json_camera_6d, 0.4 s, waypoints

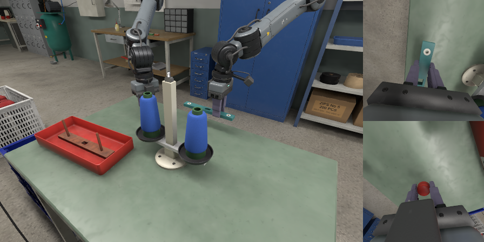R -138 -48 788, 1 85 53, -82 31 -48, 32. L 138 -35 720, 1 85 52, -58 43 -70, 25. Base. Camera 1171, -1 -85 -52
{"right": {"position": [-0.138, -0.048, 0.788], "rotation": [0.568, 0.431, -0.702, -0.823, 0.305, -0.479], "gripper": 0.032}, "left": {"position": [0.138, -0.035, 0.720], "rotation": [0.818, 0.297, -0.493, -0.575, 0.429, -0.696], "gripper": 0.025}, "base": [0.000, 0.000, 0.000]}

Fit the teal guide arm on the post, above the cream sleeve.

{"right": {"position": [-0.143, -0.148, 0.715], "rotation": [0.574, 0.427, -0.699, -0.819, 0.307, -0.485], "gripper": 0.022}, "left": {"position": [0.118, -0.154, 0.617], "rotation": [0.818, 0.296, -0.494, -0.576, 0.432, -0.694], "gripper": 0.000}, "base": [0.000, 0.000, 0.000]}
